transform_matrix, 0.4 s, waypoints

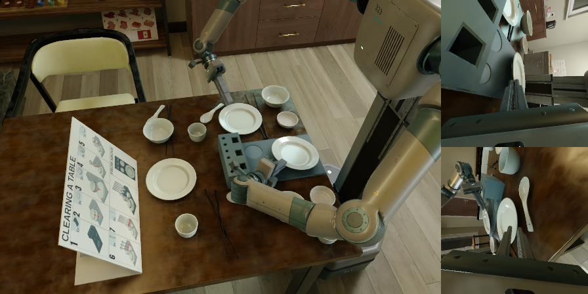R 483 -315 34, -22 83 -51, 13 -50 -86, 15. L 392 59 52, -75 -52 -42, -35 -24 91, 4. Base. Camera 809 712 1039, -18 -61 -77, -97 26 2
right matrix: 0.967 0.132 -0.216 0.483 0.253 -0.496 0.831 -0.315 0.002 -0.858 -0.513 0.034; gripper: 0.015
left matrix: 0.570 -0.345 -0.745 0.392 -0.821 -0.239 -0.518 0.059 0.001 0.907 -0.420 0.052; gripper: 0.004
base: 0.000 0.000 0.000

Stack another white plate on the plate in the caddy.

right matrix: 0.968 0.132 -0.214 0.479 0.251 -0.497 0.831 -0.302 0.003 -0.858 -0.514 0.025
left matrix: 0.570 -0.340 -0.748 0.392 -0.822 -0.237 -0.519 0.059 -0.001 0.910 -0.414 0.036; gripper: 0.000
